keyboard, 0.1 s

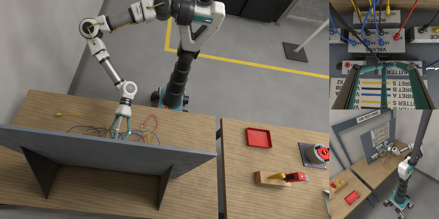R -118 916 242, -14 28 -95, 84 -48 -26, 3, tips 0 -6 199, 8 4 196, -8 4 197. Base. Camera 1964, 12 89 44, 99 -13 0

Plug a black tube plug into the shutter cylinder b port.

> z5
